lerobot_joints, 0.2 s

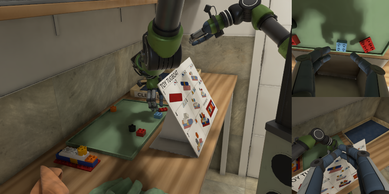R joints -2 -16 138 55 -80 67, 480 -87 371, 79 26 -56, 27 -96 -6, 0, tips 0 -4 145, 12 4 146, -12 5 146. L joints -14 26 54 33 -62 134, 582 28 67, -23 -4 -97, 58 -81 -11, 49, tips 0 34 145, 12 -32 146, -12 -32 147. Torso joints 832. Base. Camera -352 517 544, 84 -39 -38, -43 -90 -4
{"right_j1.pos": -1.8, "right_j2.pos": -16.3, "right_j3.pos": 138.2, "right_j4.pos": 54.8, "right_j5.pos": -79.7, "right_j6.pos": 67.5, "right_grip.pos": 0, "right_thumb_x.pos": 0.0, "right_thumb_y.pos": -4.0, "right_thumb_z.pos": 144.6, "right_index_x.pos": 11.5, "right_index_y.pos": 4.4, "right_index_z.pos": 146.2, "right_middle_x.pos": -11.5, "right_middle_y.pos": 5.1, "right_middle_z.pos": 146.0, "left_j1.pos": -14.0, "left_j2.pos": 25.6, "left_j3.pos": 53.9, "left_j4.pos": 33.1, "left_j5.pos": -62.1, "left_j6.pos": 133.5, "left_grip.pos": 39, "left_thumb_x.pos": 0.0, "left_thumb_y.pos": 33.8, "left_thumb_z.pos": 145.2, "left_index_x.pos": 11.5, "left_index_y.pos": -32.3, "left_index_z.pos": 146.3, "left_middle_x.pos": -11.5, "left_middle_y.pos": -32.1, "left_middle_z.pos": 147.0, "t1.pos": 831.9, "forward.pos": 0.0, "left.pos": 0.0, "turn_left.pos": 0.0}

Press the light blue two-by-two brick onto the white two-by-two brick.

{"right_j1.pos": -1.9, "right_j2.pos": -16.4, "right_j3.pos": 138.3, "right_j4.pos": 54.7, "right_j5.pos": -79.7, "right_j6.pos": 67.5, "right_grip.pos": 0, "right_thumb_x.pos": 0.0, "right_thumb_y.pos": -2.8, "right_thumb_z.pos": 144.2, "right_index_x.pos": 11.5, "right_index_y.pos": 4.0, "right_index_z.pos": 146.1, "right_middle_x.pos": -11.5, "right_middle_y.pos": 3.7, "right_middle_z.pos": 145.8, "left_j1.pos": -13.6, "left_j2.pos": 24.3, "left_j3.pos": 52.0, "left_j4.pos": 35.6, "left_j5.pos": -56.9, "left_j6.pos": 129.4, "left_grip.pos": 31, "left_thumb_x.pos": 0.0, "left_thumb_y.pos": 28.8, "left_thumb_z.pos": 145.2, "left_index_x.pos": 11.5, "left_index_y.pos": -27.3, "left_index_z.pos": 146.3, "left_middle_x.pos": -11.5, "left_middle_y.pos": -26.1, "left_middle_z.pos": 146.0, "t1.pos": 831.8, "forward.pos": 0.1, "left.pos": 0.0, "turn_left.pos": 0.0}
